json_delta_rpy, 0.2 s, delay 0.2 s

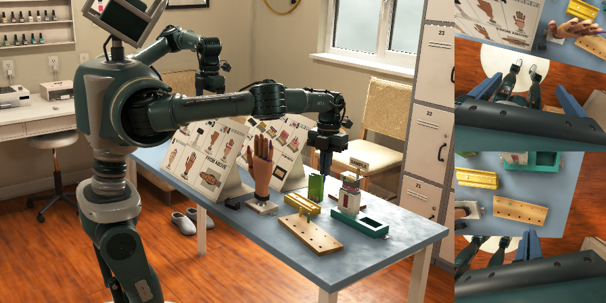R 565 -288 237, -1 -2 -100, 46 -89 1, 2. L 336 65 356, 0 0 -100, 21 -98 0, 110. Base. Camera -262 -1443 806, 38 86 -35, 92 -40 1

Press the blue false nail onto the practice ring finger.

{"right": {"position": {"x": -8.9, "y": 34.6, "z": 20.4}, "rotation": {"roll": -0.1, "pitch": -0.1, "yaw": -13.6}, "grip": 0.00}}
